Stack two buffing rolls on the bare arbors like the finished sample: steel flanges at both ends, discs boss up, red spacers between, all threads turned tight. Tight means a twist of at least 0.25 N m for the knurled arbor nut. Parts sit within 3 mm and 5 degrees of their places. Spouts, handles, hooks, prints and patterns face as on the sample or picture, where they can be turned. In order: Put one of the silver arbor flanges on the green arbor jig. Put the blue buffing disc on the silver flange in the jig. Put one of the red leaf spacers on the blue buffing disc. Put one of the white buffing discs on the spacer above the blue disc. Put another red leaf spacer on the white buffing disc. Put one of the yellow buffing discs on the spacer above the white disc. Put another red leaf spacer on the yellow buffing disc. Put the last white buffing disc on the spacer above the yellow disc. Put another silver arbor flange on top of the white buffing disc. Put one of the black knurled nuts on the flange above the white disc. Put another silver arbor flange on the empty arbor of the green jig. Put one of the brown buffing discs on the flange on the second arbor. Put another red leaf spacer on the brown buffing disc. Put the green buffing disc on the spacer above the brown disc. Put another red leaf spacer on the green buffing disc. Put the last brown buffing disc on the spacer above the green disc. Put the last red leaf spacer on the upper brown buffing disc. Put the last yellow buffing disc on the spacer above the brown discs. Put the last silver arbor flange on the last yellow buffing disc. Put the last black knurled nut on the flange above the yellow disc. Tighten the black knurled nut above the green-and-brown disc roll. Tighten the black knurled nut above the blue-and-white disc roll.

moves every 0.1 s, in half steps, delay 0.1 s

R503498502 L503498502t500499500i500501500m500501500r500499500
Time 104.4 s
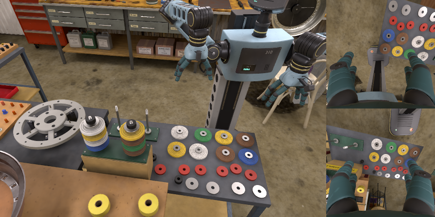C541 R530611431500600500600500506112t519434631i519566631m481566631r481434631e511572503 L615623407500600500400500494112t519566631i519434631m481434631r481566631e679581447

R508496503 Lt500488500i500512500m500512500r500488500
R515492503
R532486503 Lt500489500i500511500m500511500r500489500
R549480503e508490481 L502500504t500489500i500511500m500511500r500489500
R559476503e508490476 Lt500489500i500511500m500511500r500489500
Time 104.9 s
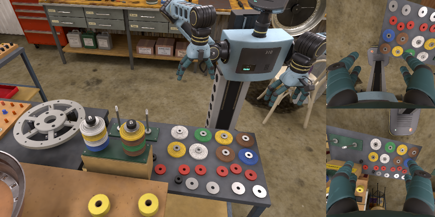C541 R533610431500600500600500506112t519434631i519566631m481566631r481434631e512571503 L615623407500600500400500494092t519554631i519446631m481446631r481554631e679581447

R558476505e509490477 Lt500489500i500511500m500511500r500489500
R546480504 Lt500497500i500506500m500506500r500494500
R532486503 Lt500484499i500524498m500525498r500475498
R520490502 Lt500495500i500507500m500507500r500493500
Lt500481497i500527495m500527495r500473495
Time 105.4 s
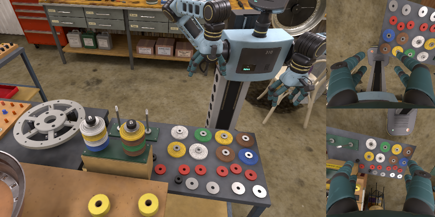C541 R544605431500600500600500506112t519434631i519566631m481566631r481434631e515568500 L615623407500600500400500494052t519535631i519467631m481468631r481533631e679581447

Lt500506500i500492500m500491500r500509500
Lm500490500r500510500
hold
hold
hold
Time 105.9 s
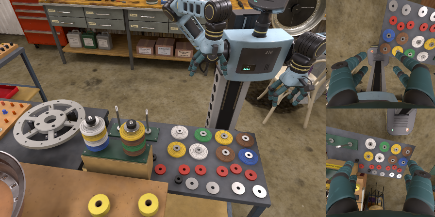C541 R544605431500600500600500506112t519434631i519566631m481566631r481434631e515568500 L615623407500600500400500494064t519540631i519461631m481460631r481540631e679581447

R502498504
R504498505 L505498504
hold
R504498505
hold
hold
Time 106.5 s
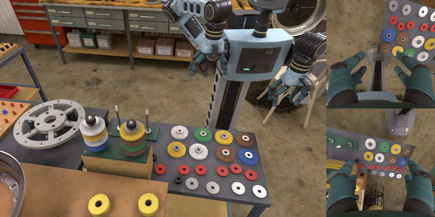C541 R544605431500600500600500506112t519434631i519566631m481566631r481434631e515568500 L615623407500600500400500494065t519541631i519459631m481459631r481541631e679581447

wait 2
L508496496498500503500
L522490479494500508500
L546480454487502515500
L577470427479502522500
L611462405471502526500e599524502
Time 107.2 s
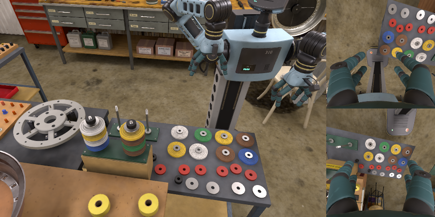C541 R544605431500600500600500506112t519434631i519566631m481566631r481434631e515568500 L619621402495600496400494495065t519541631i519459631m481459631r481541631e686581447

L648456387463500530500e621534510
R503498502 L686456378456498527500e636544524
L728458378446494523500e646552541
L766462391441490514500e649560560
L797466413438484504500e644566577
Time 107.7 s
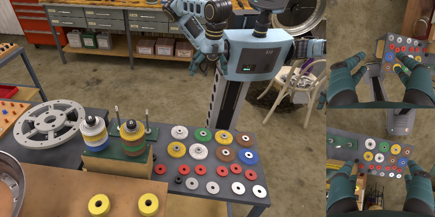C541 R544605431500600500600500506112t519434631i519566631m481566631r481434631e515568500 L654612376475591467404474499065t519541631i519459631m481459631r481541631e714591453

L818474445439478493500e634570594
L826484478442474481500
L819492513449472471500
L795496542457472467500
L759500561467472464500
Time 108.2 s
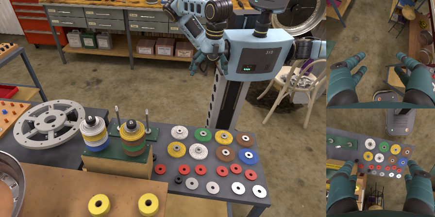C541 R545605431500600500600500506112t519434631i519566631m481566631r481434631e515568500 L721608367490571430402481494065t519541631i519459631m481459631r481541631e739605475

L713500570475474467500
L661500564484478471500
L605498549490484480500
L555498527497492488500
hold
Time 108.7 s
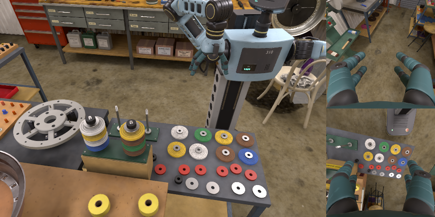C541 R545605432500600500600500506112t519434631i519566631m481566631r481434631e515568500 L760608378514559421402498481065t519541631i519459631m481459631r481541631e745611489

hold
hold
L498498503
hold
B500497498
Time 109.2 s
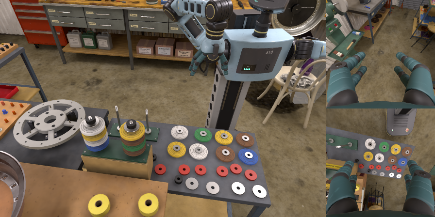C541 R545605431500600500600500506112t519434631i519566631m481566631r481434631e515568500 L763608379516559421402500480065t519541631i519459631m481459631r481541631e745611490

B500490495
B499479490
B499469485
B498460480
B498451477
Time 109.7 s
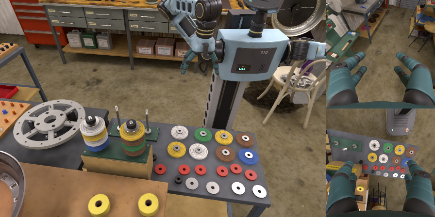C541 R533605434500600500600500502112t519434631i519566631m481566631r481434631e507568502 L749608375514559420401500483065t519541631i519459631m481459631r481541631e737611487

B497444473
B496438470
B496433467
B496429466
B496427465
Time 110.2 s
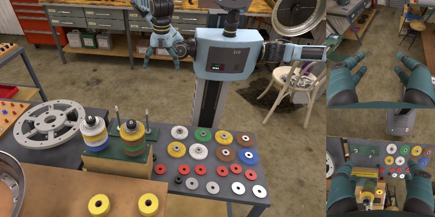C541 R494605444500600500600500492112t519434631i519566631m481566631r481434631e477568514 L703608363505559419400500493065t519541631i519459631m481459631r481541631e705611476

B495427464
B495428465
B495430466
B496433468
B497438469
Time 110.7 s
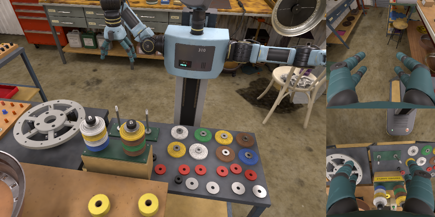C541 R445605463500600500598500479112t519434631i519566631m481566631r481434631e435568537 L641607355495559419400500507065t519541631i519459631m481459631r481541631e654611466

B497445473
B497452477
B498460481
B499470485
B499480490
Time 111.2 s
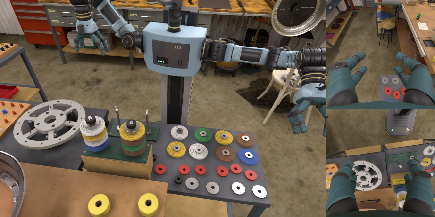C541 R417605478500600500596500471112t519434631i519566631m481566631r481434631e413568552 L604607354488559420401500514065t519541631i519459631m481459631r481541631e626611464

B500490495
hold
hold
hold
hold
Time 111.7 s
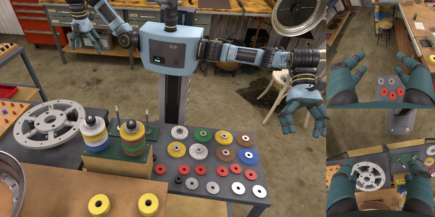C541 R415605478500600500595500470112t519434631i519566631m481566631r481434631e411568553 L601608353487559420401500515065t519541631i519459631m481459631r481541631e623611463

hold
hold
hold
hold
R500500503 L500500503
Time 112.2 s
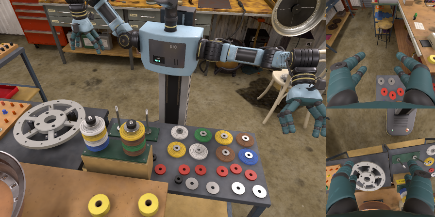C541 R415605479500600500595500470112t519434631i519566631m481566631r481434631e411568553 L601608354487559420401500515065t519541631i519459631m481459631r481541631e623611463

R500508503e501508498 L500506503e498508499
R498518503e501518498 L498516503e498518499
R498532503e501532498 L499530502e498534499
R499544502e498544499 L499544502e500544500
R500558503e497552500 L500556503e502552501
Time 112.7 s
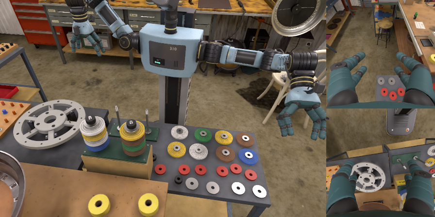C541 R415609479500600500595500470112t519434631i519566631m481566631r481434631e411570553 L601611354487559420401500515065t519541631i519459631m481459631r481541631e623614463

R500562503e497556500 L500560503e502556504
R499562504e497556500 L499560504e502556501
R498556503e498554499 L499556504e500554500
R499554502e498552499 L498552503e500554500
R499550502e501550498 L499548502e498550499
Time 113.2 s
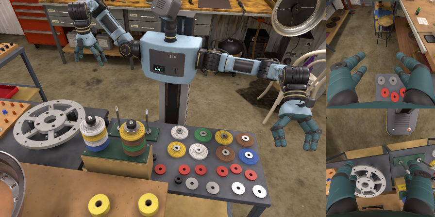C541 R415623479500600500595500470112t519434631i519566631m481566631r481434631e411584554 L601625354487559420401500515065t519541631i519459631m481459631r481541631e624628464

R500550503e501550498 L499550502e498552499
R500548503e501550498 L500546503e498550499
R500550503e500552500 L500550503e498552499
R499552502e501552498 L500550503e498552499
R499552502e501554498 L499552502e498554499
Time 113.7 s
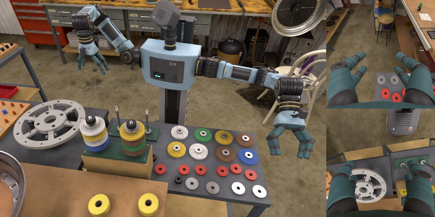C541 R415632479500600500595500470112t519434631i519566631m481566631r481434631e411593554 L601635354487559420401500515065t519541631i519459631m481459631r481541631e624636464

R499554502e501554498 L499552502e498554499
R500554503e498554499 L499552502e498554499
R499554504e498552499 L500550503e500552500
R499550504e500550500 L500548503e500550500
R498550503e501550498 L499548504e500550500
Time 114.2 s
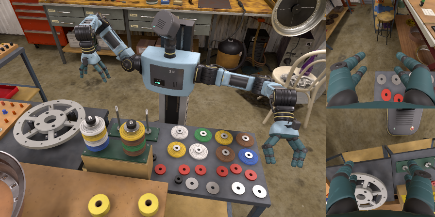C541 R415644479500600500595500470112t519434631i519566631m481566631r481434631e411604553 L601647354487559420401500515065t519541631i519459631m481459631r481541631e624648464

R499546502e502550497 L498546503e500550497
R499538502e504550495 L499538502e496550495
R500526503e502536497 L499524502e496536495
hold
hold
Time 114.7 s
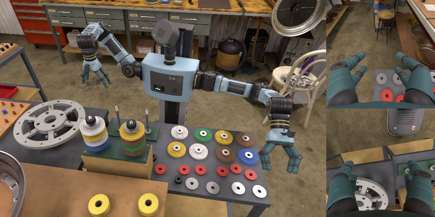C541 R415652479500600500595500470112t519434631i519566631m481566631r481434631e411615553 L601655354487559420401500515065t519541631i519459631m481459631r481541631e623658463

hold
R499502502
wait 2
L500510503497500500500
L499522504494500501500
L498546506486500502500
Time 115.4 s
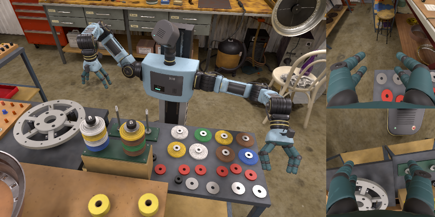C541 R415653479500600500595500470112t519434631i519566631m481566631r481434631e411615553 L601656354487558420401500515065t519541631i519459631m481459631r481541631e624659463

L497568508480500503500
L496594509473500503500
L497606510469500505500
L496608512469500505500
L496600512474500506500
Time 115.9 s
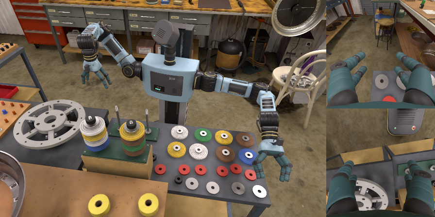C541 R415653479500600500595500470112t519434631i519566631m481566631r481434631e411616553 L600675355487541410401500514065t519541631i519459631m481459631r481541631e630666476

L495584511480502503500
L494568508486502502500
L495548506492502501500
L498532503
L499516502497500500500
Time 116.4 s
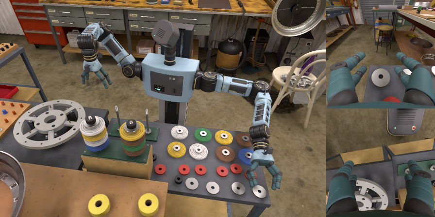C541 R415653479500600500595500470112t519434631i519566631m481566631r481434631e411616553 L599688356486531406401500515065t519541631i519459631m481459631r481541631e631668480

hold
hold
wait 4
L498496503
hold
hold
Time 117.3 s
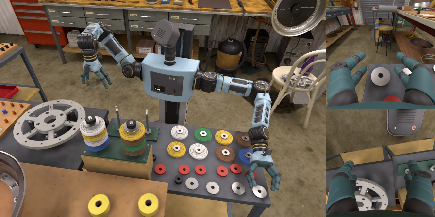C541 R415653479500600500595500470112t519434631i519566631m481566631r481434631e411616553 L599690356486531406401500515065t519541631i519459631m481459631r481541631e632668480

L499498502
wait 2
L500508500
L500520500
L498534499
L497540500
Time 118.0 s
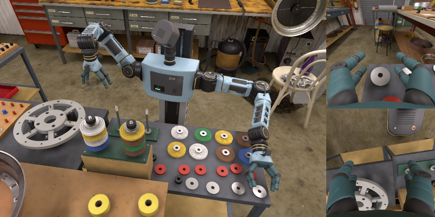C541 R415653479500600500595500470112t519434631i519566631m481566631r481434631e411616553 L599691356486531406401500515065t519541631i519459631m481459631r481541631e631668480

L499536502
L499526502t500494500i500506500m500506500r500494500
L500516503t500497500i500505500m500505500r500495500
L499508502t500486498i500522497m500522497r500478497
L502508501t500474493i500539487m500540487r500459487
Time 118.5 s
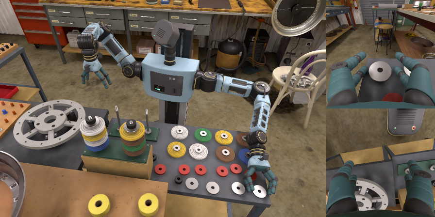C541 R415653479500600500595500470112t519434631i519566631m481566631r481434631e411615553 L599698356486530406401500515058t519537631i519463631m481462631r481539631e631668479

Lt500466488i500548477m500552477r500448477
Lt500477492i500534483m500549479r500460481
Lt500515505i500477508m500507500r500505502
Lm500509500
Lt500517506m500510500r500507503
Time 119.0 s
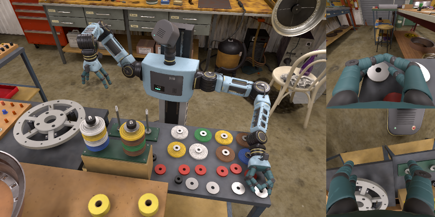C541 R415653479500600500595500470112t519434631i519566631m481566631r481434631e411615553 L599698356486530406401500515000t519512625i519499620m481464631r481525629e631668479

Lm500512500
Lm500513499r500505502
Lm500514498r500505501
Lm500514498
L496504499m500515497
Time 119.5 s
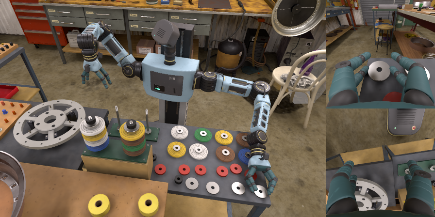C541 R415653479500600500595500470112t519434631i519566631m481566631r481434631e411615553 L600698356486530406401500515043t519529631i519471631m481465632r481529631e631668479

L496500499m500516497
Lm500517497
Lm500518497
Lm500518496
L492500501m500519496
hold
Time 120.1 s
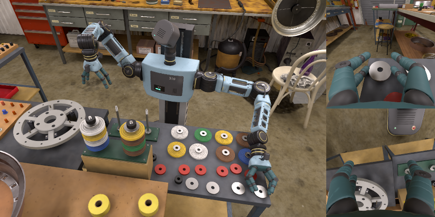C541 R415653479500600500595500470112t519434631i519566631m481566631r481434631e411615553 L600697356486530406401500514043t519529631i519471631m481466632r481532631e631668479

Lm500520495r500501500
hold
Lm500521495r500500501
Lm500522494r500499500
L492498501
L489486502m500523494
L488470503r500498500
L476440510506502499500m500521494r500496500
L467420518514504498500r500490499
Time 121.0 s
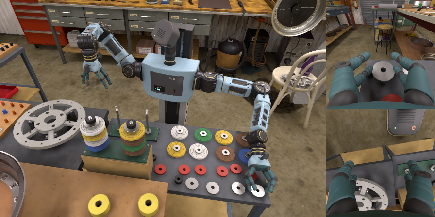C541 R415653479500600500595500470112t519434631i519566631m481566631r481434631e411616553 L598694356486531406401500515043t519529631i519471631m481476630r481540632e631668479

L446418527526506494500m500513496r500486499
L425428535537508492500m500511496r500484498
L408442542543510492500m500510497r500482498
L399450548543512492500m500509498r500480497
L391450555532512493500m500508498r500479497
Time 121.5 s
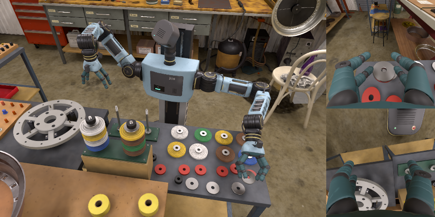C541 R415653479500600500595500470112t519434631i519566631m481566631r481434631e411615553 L583680363483554418402500520043t519529631i519471631m481475630r481538632e629665473

L388450560520512497500r500478496
L384450565508510499500m500509498r500478496
L384450565503510500500m500510498r500479496e480480466
L384450565500510500500r500479496e475474462
L384450565500512500500e472472457
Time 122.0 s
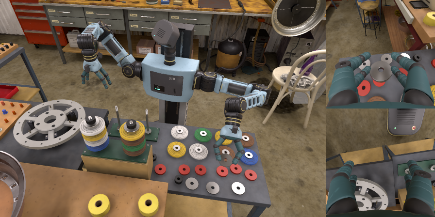C541 R415653479500600500595500470112t519434631i519566631m481566631r481434631e411615553 L561670375478562424404500528043t519529631i519471631m481469631r481532631e626663467

L383450566500512500500r500481496e467470454
L383448566499512502500e459464451
L384448565499512502500m500516497
L386450566499512502500m500517497
L386450566500512500500
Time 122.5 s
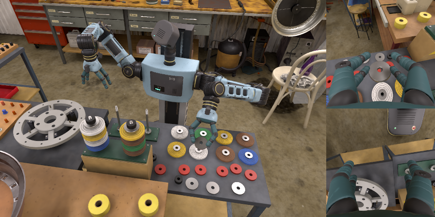C541 R415653479500600500595500470112t519434631i519566631m481566631r481434631e411616553 L536660389472561426407500536043t519529631i519471631m481467631r481530631e618656457

L386452566500512500500m500518497
L385452567502512501500m500519496r500482495
L383456566502512501500
L383460566500512500500m500520496e411442466
L382466568500512500500
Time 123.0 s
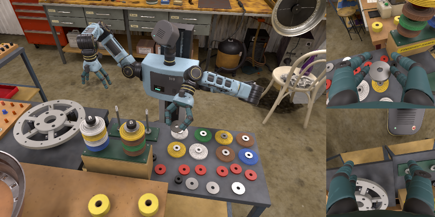C541 R415653479500600500595500470112t519434631i519566631m481566631r481434631e411616553 L511650403466562429410500543043t519529631i519471631m481467631r481529631e603645446

L381472570499512502500m500521495
L381478570499512502500m500522495
L381484570499514502500
L381490570499514502500m500523495
L381498572495514504500m500523494
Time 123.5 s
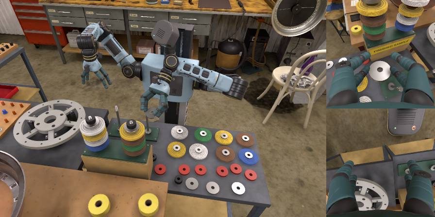C541 R415653479500600500595500470112t519434631i519566631m481566631r481434631e411616553 L485645417460562432414500551043t519529631i519471631m481468632r481530631e581634441

L383502571490512507500m500523494
L390504571479512515500m500523494
L399504568472512522500m500524494
L409506565466512527500
L417510561466512527500m500524493
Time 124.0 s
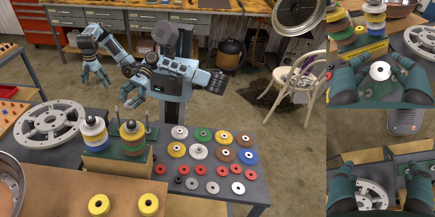C541 R414653479500600500595500470112t519434631i519566631m481566631r481434631e411616553 L458645433449547428419500558043t519529631i519471631m481469631r481531631e557629443

L428518552472510522500m500524493
L441528541481508516500
L464532526m500524493r500480495e464502509
L483528513495504504500
L496516505m500524493r500479495
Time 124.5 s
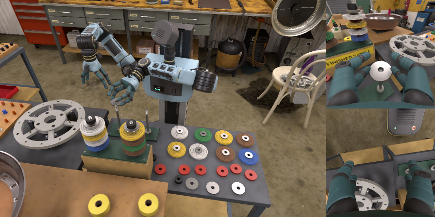C541 R414653479500600500595500470112t519434631i519566631m481566631r481434631e411616553 L446650441441531426422500562043t519529631i519471631m481469631r481531631e546628446

hold
Lm500525493
Lr500478495
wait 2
Lm500525492r500477494
L504500501
Lr500476494
L506500502
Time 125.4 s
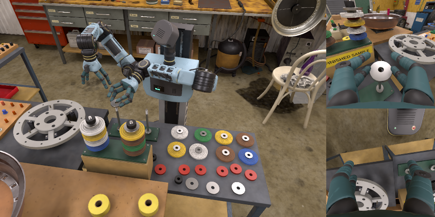C541 R414653479500600500595500470112t519434631i519566631m481566631r481434631e411616553 L446652441440531426422500563043t519529631i519471631m481470631r481532631e546629446

Lm500525492
L504498501r500475494
hold
Lr500474493
hold
L502500501m500526492
L500500497r500473493
L499500494
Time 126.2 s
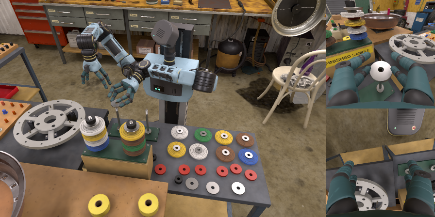C541 R414653479500600500595500470112t519434631i519566631m481566631r481434631e411616553 L447652441440531426422500563043t519529631i519471631m481470631r481532631e546629446

L497502490r500473492
L499506492
L499510494r500472492
L501516498
L502520501
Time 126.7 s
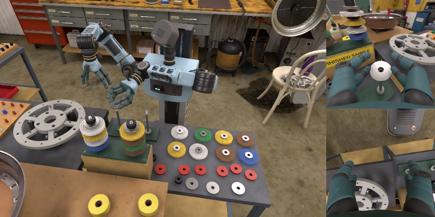C541 R414653479500600500595500470112t519434631i519566631m481566631r481434631e411616553 L446653439440531426422500563043t519529631i519471631m481470631r481531631e546630445

L503530502
L503546502r500471491
L503564502
L502580501m500527491
L503586500r500470491
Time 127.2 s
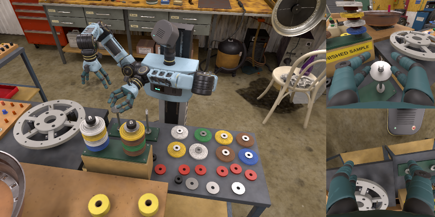C541 R415653479500600500595500470112t519434631i519566631m481566631r481434631e411616553 L446662439440531426422500563043t519529631i519471631m481470631r481531631e544633444

L502590501
L503588502r500470490
L503584502
L503572502r500469490
L503560502
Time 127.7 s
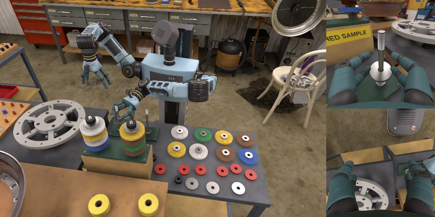C541 R414653479500600500595500470112t519434631i519566631m481566631r481434631e411616553 L446680439440531426422500563043t519529631i519471631m481470631r481531631e540640442

L502544501m500528491
L502530501
L503518502t500511500i500489500m500517495r500479494
L503510502m500516496r500481495
Lm500514496r500483495
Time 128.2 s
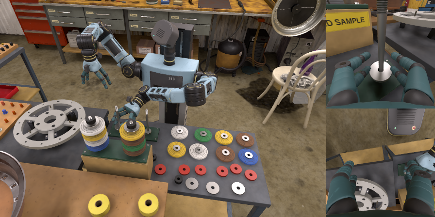C541 R415653479500600500595500470112t519434631i519566631m481566631r481434631e411616553 L446689439440531426422500563046t519531631i519470631m481469631r481531631e538644441

Lm500513497r500485496
Lm500511497r500487496
Lm500510497r500488497
Lm500508498r500490498
Lm500507498r500492498
L503492502m500505499r500493498
L505480504m500503499r500495499
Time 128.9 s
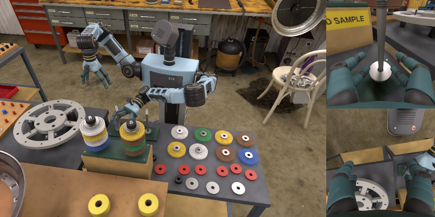C541 R414653479500600500595500470112t519434631i519566631m481566631r481434631e411616553 L446690439440531426422500563064t519540631i519460631m481468630r481531631e537644441

L507456507t500509500i500490500m500492501r500506501
L512426511t500517500i500482500m500480502r500519502
L515404513m500476501r500524502
L514392515m500480500r500521500
L513388517r500513499e528450515
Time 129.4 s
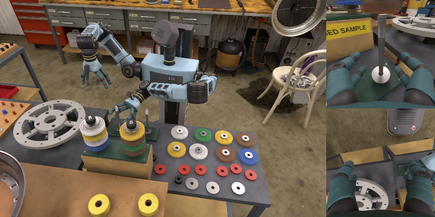C541 R415653479500600500595500470112t519434631i519566631m481566631r481434631e411616553 L447680441440531426422500563091t519554631i519447631m481454632r481545632e541640442

L513386517e527450517
L521388515r500503499
L532392511502500501500
L554410500503502500500
L583434484504504498500
